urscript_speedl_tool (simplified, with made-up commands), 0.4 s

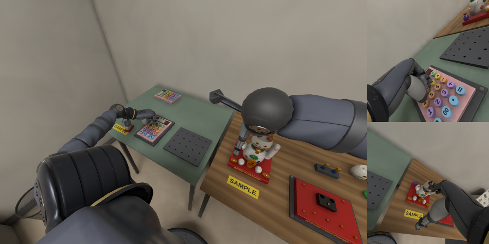R 195 331 258, 0 100 0, 67 0 74, 96, tips 15 -12 123, 21 106 124, 4 106 125, -13 107 122, -28 104 102. L -168 554 555, 33 94 9, -82 33 -47, 0, tips 21 -44 80, 17 -49 125, 6 -44 75, -10 -40 66, -22 -39 60. Base. Camera 601, 0 69 72, 100 0 0

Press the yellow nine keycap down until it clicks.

right: speedl(in_tool([0.000, 0.000, 0.000, 0.00, 0.00, 0.00]), a=5)
right: rq_move(0)
right: set_thumb([0.000, 0.000, 0.000])
right: set_index([0.000, 0.000, 0.000])
right: set_middle([0.000, 0.000, 0.000])
right: set_ring([0.000, 0.000, 0.000])
right: set_little([0.000, 0.000, 0.000])
left: speedl(in_tool([-0.007, 0.018, 0.045, 0.00, 0.00, 0.00]), a=5)
left: rq_move(255)
left: set_thumb([0.000, 0.000, 0.000])
left: set_index([0.000, 0.000, 0.000])
left: set_middle([0.000, 0.000, 0.000])
left: set_ring([0.000, 0.000, 0.000])
left: set_little([0.000, 0.000, 0.000])
set_base([0.000, 0.000, 0.000])
